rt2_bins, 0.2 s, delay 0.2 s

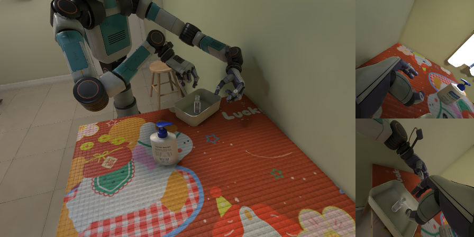R 485 -30 904, 17 6 -98, 99 3 17, 40, tips 15 20 122, 24 75 123, 6 75 123, -8 31 78, -18 32 70. L 651 -53 902, -34 -85 -40, -94 34 6, 45, tips 15 -18 122, 23 -77 123, 6 -77 123, -9 -32 78, -19 -32 70. Camera 834 -674 1319, -42 64 -64, 86 51 -6

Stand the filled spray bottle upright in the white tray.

0 128 128 128 128 128 128 144 128 128 128 128 128 128 128 128 128 128 128 128 128 128 128 128 128 128 128 128 128 134 128 128 128 128 128 128 128 128 128 128 128 128 128 128 128
